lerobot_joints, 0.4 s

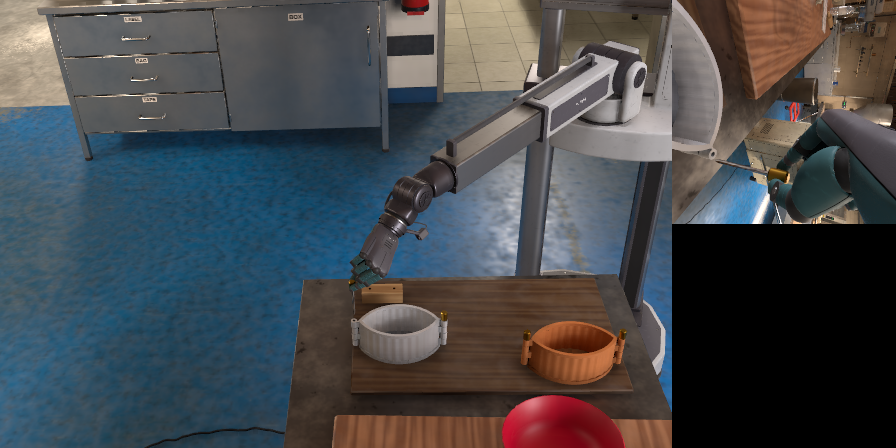R joints 27 88 296 3 -32 -66, 885 -449 1028, 23 -69 -68, 94 33 -2, 0, tips 15 40 122, 16 64 122, 7 32 70, -8 29 64, -17 31 56. Torso joints 708. Base. Camera 2151 25 2121, -76 -31 -57, -33 94 -6
{"j1.pos": 27.4, "j2.pos": 87.9, "j3.pos": 295.8, "j4.pos": 3.4, "j5.pos": -32.1, "j6.pos": -65.9, "grip.pos": 0, "thumb_x.pos": 15.1, "thumb_y.pos": 39.6, "thumb_z.pos": 121.5, "index_x.pos": 15.5, "index_y.pos": 63.7, "index_z.pos": 122.3, "middle_x.pos": 6.7, "middle_y.pos": 32.3, "middle_z.pos": 70.4, "ring_x.pos": -7.6, "ring_y.pos": 28.8, "ring_z.pos": 64.3, "little_x.pos": -16.7, "little_y.pos": 30.8, "little_z.pos": 56.1, "t1.pos": 708.1, "forward.pos": 0.0, "left.pos": 0.0, "turn_left.pos": 0.0}

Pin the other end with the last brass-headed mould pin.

{"j1.pos": 26.9, "j2.pos": 87.3, "j3.pos": 300.4, "j4.pos": 1.8, "j5.pos": -30.8, "j6.pos": -64.0, "grip.pos": 0, "thumb_x.pos": 17.2, "thumb_y.pos": 53.9, "thumb_z.pos": 115.5, "index_x.pos": 17.7, "index_y.pos": 49.1, "index_z.pos": 118.4, "middle_x.pos": 6.6, "middle_y.pos": 32.0, "middle_z.pos": 70.8, "ring_x.pos": -7.9, "ring_y.pos": 28.7, "ring_z.pos": 63.7, "little_x.pos": -16.2, "little_y.pos": 30.8, "little_z.pos": 56.6, "t1.pos": 708.1, "forward.pos": 0.0, "left.pos": 0.1, "turn_left.pos": 0.0}
